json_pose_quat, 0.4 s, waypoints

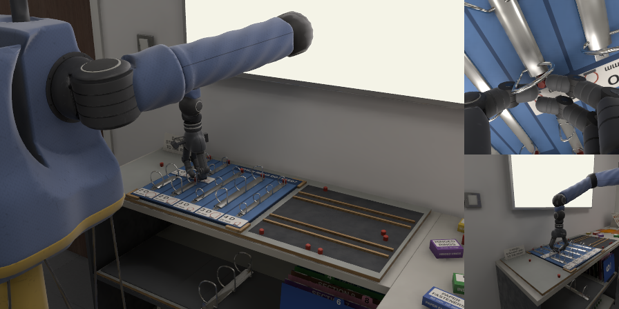R 664 -15 822, 6 -3 -100, 48 88 0, 2, tips 0 -16 160, 15 14 161, -15 3 156. Base. Camera -735 -1113 1599, 77 52 -36, 56 -83 -1
{"arm": {"position": [0.664, -0.015, 0.822], "rotation": [0.033, 0.246, 0.969, -0.007], "gripper": 0.002, "thumb": [0.000, -0.016, 0.160], "index": [0.015, 0.014, 0.161], "middle": [-0.015, 0.003, 0.156]}, "base": [0.000, 0.000, 0.000]}

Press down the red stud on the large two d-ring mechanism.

{"arm": {"position": [0.664, -0.035, 0.825], "gripper": 0.015, "thumb": [0.000, -0.020, 0.159], "index": [0.015, 0.019, 0.160], "middle": [-0.015, 0.018, 0.160]}}
